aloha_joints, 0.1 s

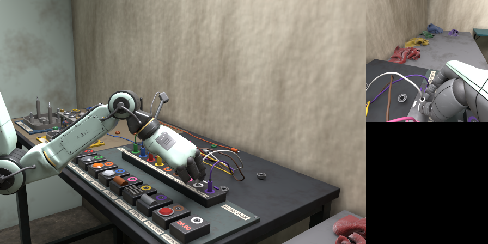R joints 64 8 120 -12 -82 64, 320 -516 72, 51 -24 -82, -49 -87 -5, 0, tips 19 43 148, 22 68 150, 8 54 76, -13 52 68. Torso joints 624. Base. Camera -566 -829 476, 89 36 -27, 38 -93 2
[1.116, 0.131, 2.089, -0.214, -1.435, 1.125, 0.00, 0.019, 0.043, 0.148, 0.022, 0.068, 0.150, 0.008, 0.054, 0.076, -0.013, 0.052, 0.068, 0.624, 0.000, 0.000, 0.000]

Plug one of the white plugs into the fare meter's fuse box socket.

[1.120, 0.127, 2.082, -0.212, -1.429, 1.123, 0.00, 0.020, 0.058, 0.144, 0.024, 0.053, 0.146, 0.008, 0.054, 0.075, -0.013, 0.052, 0.068, 0.624, 0.000, 0.000, 0.000]
